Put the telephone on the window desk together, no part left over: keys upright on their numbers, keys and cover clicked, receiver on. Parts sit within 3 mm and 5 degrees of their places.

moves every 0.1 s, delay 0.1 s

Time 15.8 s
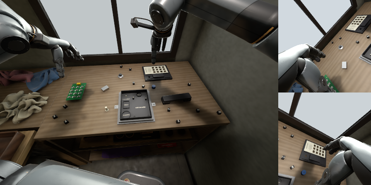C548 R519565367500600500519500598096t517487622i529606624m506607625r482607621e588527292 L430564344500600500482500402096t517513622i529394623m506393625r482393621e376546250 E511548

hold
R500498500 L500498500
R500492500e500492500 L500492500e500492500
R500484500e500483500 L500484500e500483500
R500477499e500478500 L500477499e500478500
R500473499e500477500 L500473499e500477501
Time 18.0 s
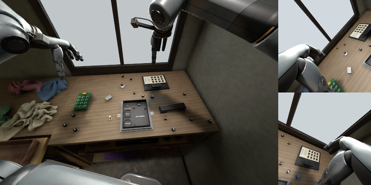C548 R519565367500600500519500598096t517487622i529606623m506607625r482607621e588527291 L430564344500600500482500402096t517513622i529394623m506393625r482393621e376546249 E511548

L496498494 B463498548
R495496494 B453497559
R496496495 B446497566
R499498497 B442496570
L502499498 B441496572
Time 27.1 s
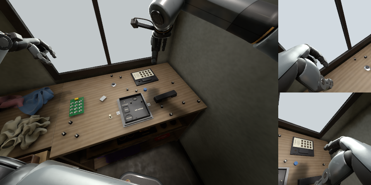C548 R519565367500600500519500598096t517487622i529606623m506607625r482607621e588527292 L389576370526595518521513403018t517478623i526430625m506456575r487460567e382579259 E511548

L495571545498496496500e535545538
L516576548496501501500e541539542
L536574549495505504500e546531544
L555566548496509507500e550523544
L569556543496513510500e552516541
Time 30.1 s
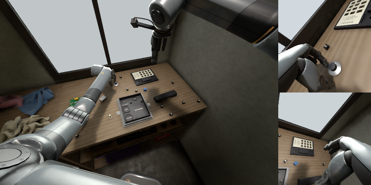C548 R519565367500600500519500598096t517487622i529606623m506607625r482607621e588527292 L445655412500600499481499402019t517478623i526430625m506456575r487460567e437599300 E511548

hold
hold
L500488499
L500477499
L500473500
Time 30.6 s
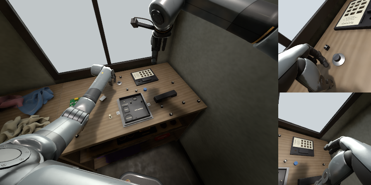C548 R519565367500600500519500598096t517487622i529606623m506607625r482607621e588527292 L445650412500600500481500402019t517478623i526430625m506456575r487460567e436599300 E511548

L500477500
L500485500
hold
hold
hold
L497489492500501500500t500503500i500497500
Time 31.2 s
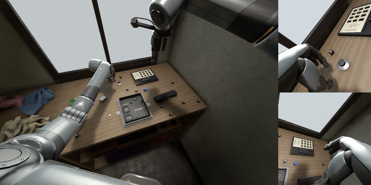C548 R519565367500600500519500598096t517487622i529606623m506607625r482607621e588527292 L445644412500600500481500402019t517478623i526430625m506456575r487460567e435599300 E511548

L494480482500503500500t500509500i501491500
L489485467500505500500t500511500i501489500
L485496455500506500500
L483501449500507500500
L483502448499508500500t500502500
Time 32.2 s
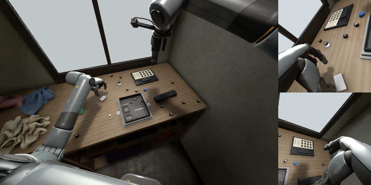C548 R519564367500600500519500598096t517487622i529606623m506607625r482607621e588527292 L433642375500600501463501407036t517490624i527418625m506456575r487460567e418614266 E511548

hold
hold
hold
L500511500
L500523501
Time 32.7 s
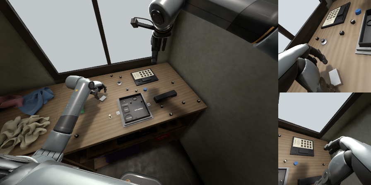C548 R519565367500600500519500598096t517487622i529606623m506607625r482607621e588527292 L433645373500600500463500407036t517490624i527418625m506456575r487460567e417614265 E511548

L500527501
L500523500
L501513499
L501504499
hold
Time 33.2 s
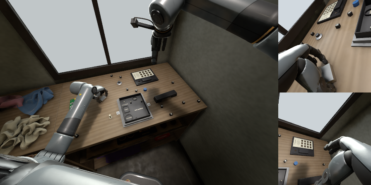C548 R519565367500600500519500598096t517487622i529606623m506607625r482607621e588527292 L433656373500600500463500407036t517490624i527418625m506456575r487460567e419615264 E511548

hold
Lt500497500i500503500
Lt500495500i500505500
Lt500495500
Lt500496500i500505500
Lt500497500i500505500
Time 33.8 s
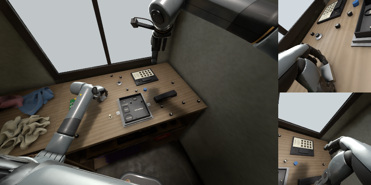C548 R519565367500600500519500598096t517487622i529606623m506607625r482607621e588527292 L433656373500600500463500407029t517485624i526423625m506456575r487460567e419616264 E511548

Lt500497500
Lt500502500i500504500
Lt500496500i500504500m500500499r500500499
Lt500489498i499509498m500500497r500500497
Lt501483497i499513497
Li499513497m500500497r500500497
L500498500t503483498i499515497m500500497r500500497
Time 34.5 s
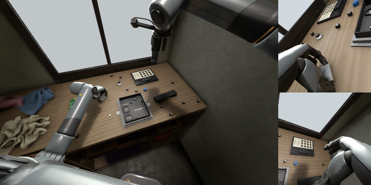C548 R519565367500600500519500598096t517487622i529606623m506607625r482607621e588527292 L433656373500600500463500407024t516482623i526427625m506456572r487460564e419616264 E511548

L500495500m500500497r500500497
L500483500i499516496m500500497r500500497
L500471500t503485497m500500497r500500497
L503463498500499501500
L509463494499495500500m500500497r500499497
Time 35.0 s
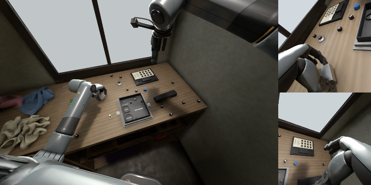C548 R519565367500600500519500598096t517487622i529606623m506607625r482607621e588527292 L433647373500600500463500407024t516482624i526427625m506456567r487460560e418614265 E511548

L524474487499487500500e516508494
L539487480500478500500
L548495475500474500500t503484497m500499498r500499499
L550498473500472500500
L550499473499472500500e532510488
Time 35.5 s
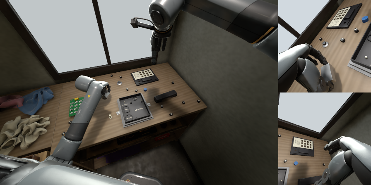C548 R519565367500600500519500598096t517487622i529606623m506607625r482607621e588527292 L450638364500600500496500400025t516482623i526427625m506455564r487458557e432621258 E511548

L550500474499472500500e517504497
L548501475500473500500e506501506
L543505477500476500500e509500509
L530513484499483500500e507500506
L518521491499491500500e504500500
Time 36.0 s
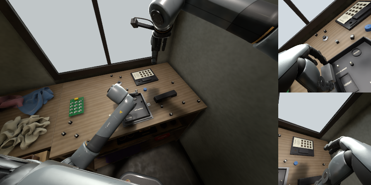C548 R519565367500600500519500598096t517487622i529606623m506607625r482607621e588527292 L473639352500600500540500408025t516482623i526427625m506455564r487458557e438622259 E511548

L507525496e500501495
L502523498500499500500e499501494
L500514500
hold
hold
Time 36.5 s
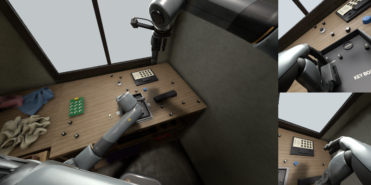C548 R519565367500600500519500598096t517487622i529606623m506607625r482607621e588527292 L478650350499600500548500412025t516482623i526427625m506455564r487458557e439623257 E511548

hold
L500501499499499500500
L501504499499497499500
L501504500
L500504500500499500500
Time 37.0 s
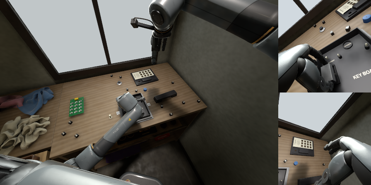C548 R519565367500600500519500598096t517487622i529606623m506607625r482607621e588527292 L478651350500600499550499413025t516482623i526427625m506455564r487458557e439623257 E511548

L500505500t504484497r500499500
L500505500
hold
L500500499
hold
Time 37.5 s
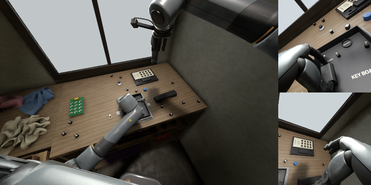C548 R519565367500600500519500598096t517487622i529606623m506607625r482607621e588527292 L478653350500600499550499414025t517482623i526427625m506455564r486457557e440623257 E511548

hold
L500501500t503488498i499512497
Lt501496500i500504500
Lt500501500i500499500
Lt500501500i500499500
Lt500501500i500498500
Lt500502500i500498500
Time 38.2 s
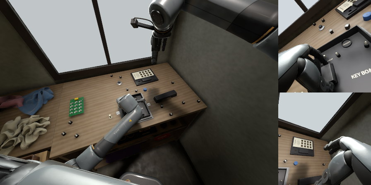C548 R519565367500600500519500598096t517487622i529606623m506607625r482607621e588527292 L478653350500600499550499414029t516485624i526425625m506455564r486457557e439623257 E511548

Lt500503500i500497500
Li500497500
Lt500501500i500497500
Li500499500m500500501r500500501
L500498500m500501505r500501505
L500491500t500499500m500500506
L500482500m500500506r500501505
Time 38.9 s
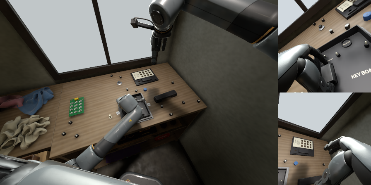C548 R519565367500600500519500598096t517487622i529606623m506607625r482607621e588527292 L478653350500600499550499414032t516487624i526422625m506455565r487457558e440623257 E511548

L500476500m500500506r500501505e498498509
L500473500r500501504e496497513
L500474500m500501503r500501503e499498511
L500478500e503499508
L501487500m500500501e502499505
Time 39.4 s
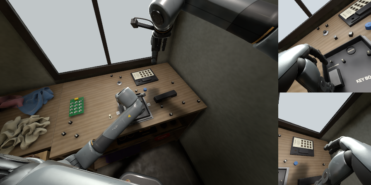C548 R519565367500600500519500598096t517487622i529606623m506607625r482607621e588527292 L478640350500600499550499414031t516486624i526422625m506456574r487459566e440622262 E511548

hold
hold
hold
L487499493500509500500t500494500i499505500
L474498486500518500500t500489500i499511500
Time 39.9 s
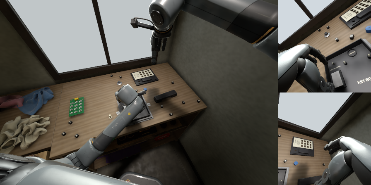C548 R519565367500600500519500598096t517487622i529606623m506607625r482607621e588527292 L476638349500600499546499411029t516485624i526423625m506456575r487460566e437622260 E511548

L465498481500524500500t500488500i499511500
L460498479500528500500t501498500i500502500
L460499478501529500500t501493499i500506499m500500499r500500499
L464502480501527500500t500497500i500503500m500500501r500500501
L476509486500519500500t500497499i500504499m500501500r500501500
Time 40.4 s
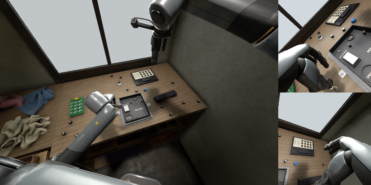C548 R519565367500600500519500598096t517487622i529606623m506607625r482607621e589527292 L458637339500600499503499400013t517474623i525433624m506456574r487460566e417617244 E511548

L488515493500509500500t500492498i499508498m500500498r500500498
L495512498500503500500t500499500i500501500m500500499r500499500
Lt501495499i500504499m500500499r500499499
Lt500504501i501496501m500500502r500500502
Li500496501
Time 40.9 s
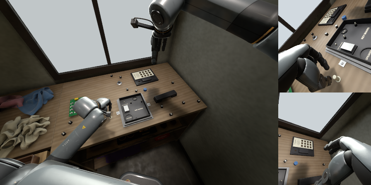C548 R519565367500600500519500598096t517487622i529606623m506607625r482607621e588527292 L453642336500600499489499401005t517469622i525439623m506456574r487459566e408612235 E511548

L500502500
L500512500
L500522500
L500525500
L500523500
